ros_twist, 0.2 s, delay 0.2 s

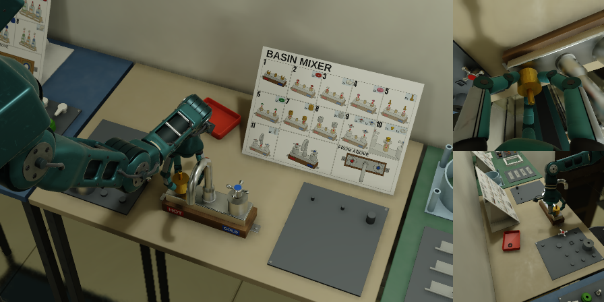R 546 55 91, -27 -7 -96, -62 -75 23, 37, tips 0 -27 152, 23 13 152, -24 14 153. Base. Camera -328 -642 1383, 58 37 -73, 54 -84 0

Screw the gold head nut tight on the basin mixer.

twist: {linear: {x: 0.001, y: 0.005, z: 0.001}, angular: {x: -0.03, y: 0.03, z: 0.51}}
gripper: {position: 0.024}
thumb: {thumb_x: 0.000, thumb_y: -0.065, thumb_z: 0.020}
index: {index_x: 0.075, index_y: 0.040, index_z: 0.030}
middle: {middle_x: -0.080, middle_y: 0.045, middle_z: 0.035}
cmd_vel: {linear: {x: 0.000, y: 0.000}, angular: {z: 0.00}}
